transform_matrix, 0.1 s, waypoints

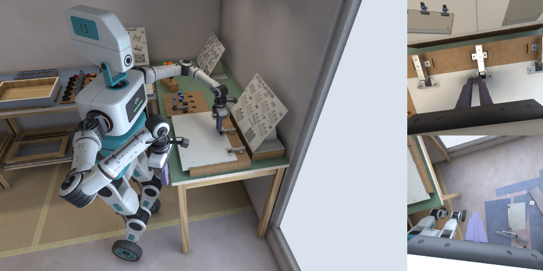R 378 -340 279, 0 0 -100, 0 -100 0, 0. L 499 298 57, 0 0 -100, 40 -92 0, 17. Base. Camera 636 -933 1028, -14 76 -64, 98 19 1
right matrix: 1.000 0.000 0.002 0.378 0.000 -1.000 -0.003 -0.340 0.002 0.003 -1.000 0.279; gripper: 0.000
left matrix: 0.917 0.398 0.001 0.499 0.398 -0.917 0.002 0.298 0.001 -0.002 -1.000 0.057; gripper: 0.017
base: 0.000 0.000 0.000

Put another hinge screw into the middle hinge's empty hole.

right matrix: 1.000 0.000 0.000 0.379 0.000 -1.000 0.000 -0.339 0.000 0.000 -1.000 0.279
left matrix: 0.921 0.390 0.003 0.498 0.390 -0.921 0.004 0.299 0.005 -0.003 -1.000 0.072
